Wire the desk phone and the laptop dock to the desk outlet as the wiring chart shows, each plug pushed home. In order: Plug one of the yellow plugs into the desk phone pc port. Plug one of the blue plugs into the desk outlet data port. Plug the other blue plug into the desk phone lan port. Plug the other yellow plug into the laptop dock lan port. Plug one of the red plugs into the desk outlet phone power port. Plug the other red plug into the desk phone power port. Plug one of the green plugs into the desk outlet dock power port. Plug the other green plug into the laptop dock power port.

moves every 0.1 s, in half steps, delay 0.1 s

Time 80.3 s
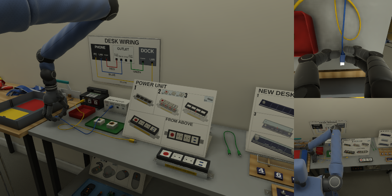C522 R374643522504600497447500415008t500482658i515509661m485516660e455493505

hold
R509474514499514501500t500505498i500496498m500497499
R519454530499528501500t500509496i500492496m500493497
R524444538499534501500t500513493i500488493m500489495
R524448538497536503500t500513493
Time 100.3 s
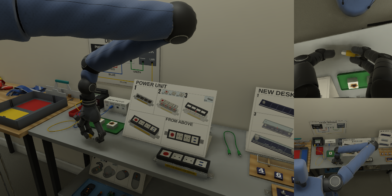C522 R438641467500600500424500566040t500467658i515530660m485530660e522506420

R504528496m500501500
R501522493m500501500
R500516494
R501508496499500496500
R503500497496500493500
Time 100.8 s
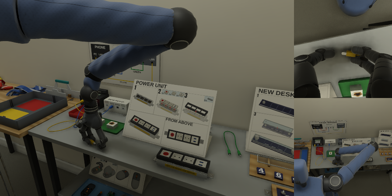C522 R440648465500600500425500566041t500467658i515531660m485531660e522510419

R500494497491500489500
R501492496486500483500i500501500m500501501
R501492496483500480500
R501490496481500479500
R501490496481500479500e456488599
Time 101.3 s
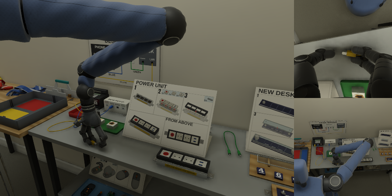C522 R441646464514598487426519564042t500467658i515532660m485532660e515509439

R501492496484500479500e449476604
R501492496487500482500e450472591
R500492497489500486500i500499500m500499500e461476568
R500494497491500492500e469482546
R497496497494500494500e478482534
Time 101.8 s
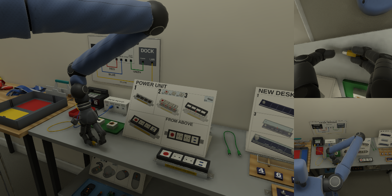C522 R442645463526594478429535561042t500467658i515532660m485532660e505504458

R499498499
hold
hold
hold
R499498499499500499500
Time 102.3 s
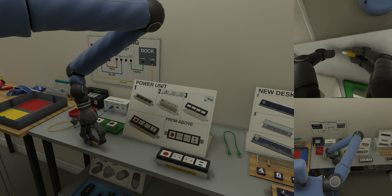C522 R442645463528593476430537561041t500467658i515531660m485531660e502502463

R501498496497500497500m500500499
R503498494496500496500e492496511
R504498493496500496500e486482520
R504498493m500501500e485480521
R504500493499500496500e489486517
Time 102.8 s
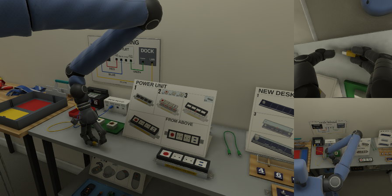C522 R444645462530592474430540560041t500467658i515531660m485531659e500500466

R501500496e492494511
R501500496
Rm500500501
hold
hold
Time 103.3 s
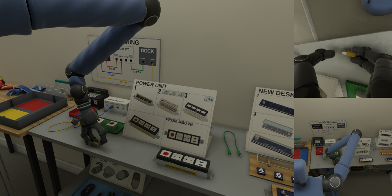C522 R444645462530592474431540560042t500467658i515531660m485532660e499497467

hold
R499490499t500497500i500503500m500503500
R499480499501500501500t500496501i500505502m500505502
R494478500507500507500t500495503i500507504m500506504
R494480500511500514500t500498502m500505503
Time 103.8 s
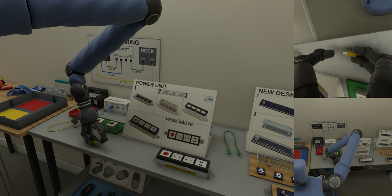C522 R444642462529592475430538560048t500465659i515535661m485535661e499496466

R494484503516500518500t500497505i500506506m500506506
R493488501520500522500i500507507m500506507
R492490503521500524500t500496507i500505508m500504508
R493488504520500525500t500496504i500504506m500504506e563498368
R493488504520500525500t500496507i500505508m500505508
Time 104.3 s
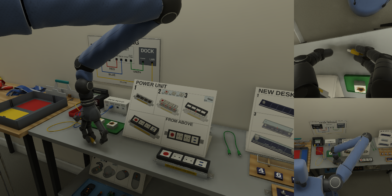C522 R442639463512599490425515564062t500460667i515544671m485544671e514493443

R492488506523500525500t500496505
R492490503523500525500t500496507i500505508m500505508
R494490503521500524500i500503506
R497492503513500515500t500498503i500501504m500501504
Ri500498501m500498501
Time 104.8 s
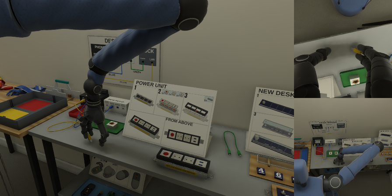C522 R441637464491599508425488565076t500453676i515552682m485552682e526496408

Ri500497499
Ri500497499m500497499
Ri500499499m500498499
Ri500498498m500498498
R497498497i500498497m500498497
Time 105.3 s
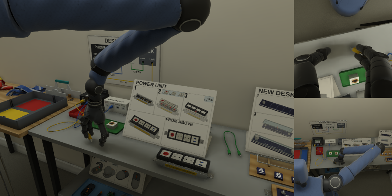C522 R441637465489599509425486565074t500452676i515549681m485548681e526496404

Ri500498497m500498497
hold
R497500500
Ri500500499m500500499
hold
